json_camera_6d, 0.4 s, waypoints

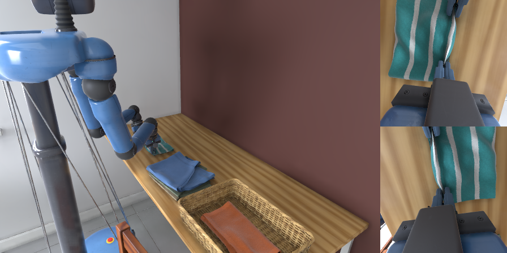R -233 154 1629, -4 76 65, 85 -32 42, 8. L -302 107 1736, 31 95 9, -85 32 -42, 5. Base. Camera 805, 0 -92 -39
{"right": {"position": [-0.233, 0.154, 1.629], "rotation": [-0.526, -0.569, 0.632, 0.850, -0.320, 0.420], "gripper": 0.008}, "left": {"position": [-0.302, 0.107, 1.736], "rotation": [0.427, -0.056, -0.903, -0.850, 0.316, -0.421], "gripper": 0.005}, "base": [0.000, 0.000, 0.000]}

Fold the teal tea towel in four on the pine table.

{"right": {"position": [-0.233, 0.155, 1.628], "rotation": [-0.525, -0.565, 0.636, 0.850, -0.318, 0.419], "gripper": 0.007}, "left": {"position": [-0.302, 0.109, 1.739], "rotation": [0.426, -0.050, -0.903, -0.851, 0.317, -0.419], "gripper": 0.006}, "base": [0.000, 0.000, 0.000]}
